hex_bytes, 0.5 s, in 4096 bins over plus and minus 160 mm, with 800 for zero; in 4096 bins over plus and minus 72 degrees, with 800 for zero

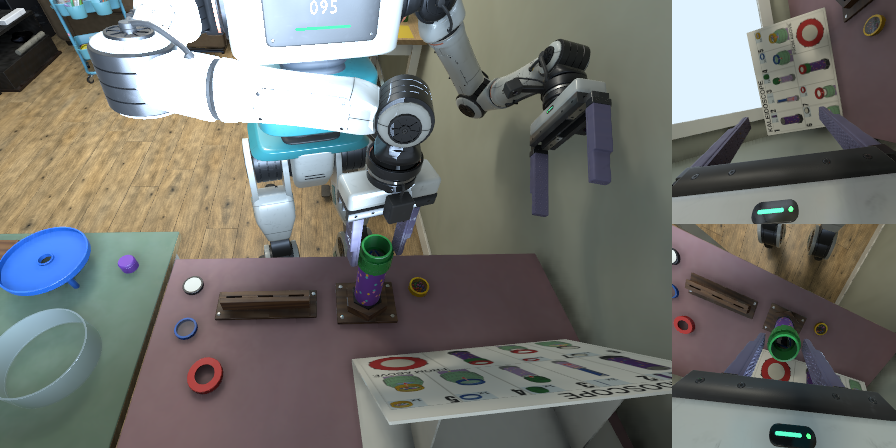R 80 463 336, 0 100 0, 95 0 30, 69. L 370 366 382, -17 39 -91, 1 92 39, 128. Base. Camera 1386, 2 76 65, 100 -3 0

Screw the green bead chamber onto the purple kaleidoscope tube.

80080480180080081C991800800800800800800000800800800
